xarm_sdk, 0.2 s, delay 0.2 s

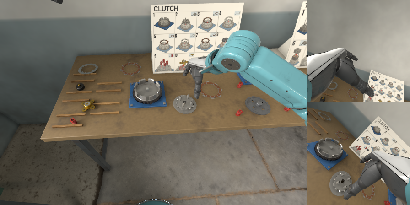R 535 -167 922, -1 7 -100, 99 14 0, 72, tips 15 -12 123, 16 105 124, 6 44 74. L 492 158 1238, 51 -78 -37, -86 -45 -24, 72, tips 15 12 123, 16 -105 124, 6 -44 74. Base. Camera 166 -5 1299, 61 -4 -79, -7 -100 0
right.set_servo_cartesian([535.2, -167.5, 922.2, 180.0, -3.9, 98.1])
right.set_gripper_position(635)
right.move_thumb(15.2, -12.3, 123.0)
right.move_index(15.6, 105.3, 123.8)
right.move_middle(6.1, 43.6, 74.2)
left.set_servo_cartesian([492.1, 158.3, 1238.3, -147.3, -64.0, -92.2])
left.set_gripper_position(635)
left.move_thumb(15.2, 12.3, 123.0)
left.move_index(15.6, -105.3, 123.8)
left.move_middle(6.1, -43.6, 74.3)
base.move(0.0, 0.0, 0.0)

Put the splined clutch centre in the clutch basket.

right.set_servo_cartesian([535.3, -166.4, 914.3, 180.0, -0.1, 100.2])
right.set_gripper_position(637)
right.move_thumb(15.0, -12.0, 123.1)
right.move_index(15.9, 105.6, 124.2)
right.move_middle(6.1, 43.6, 74.1)
left.set_servo_cartesian([491.7, 158.1, 1238.4, -147.2, -64.0, -92.3])
left.set_gripper_position(636)
left.move_thumb(15.1, 11.9, 123.1)
left.move_index(15.9, -105.6, 124.2)
left.move_middle(6.1, -43.6, 74.2)
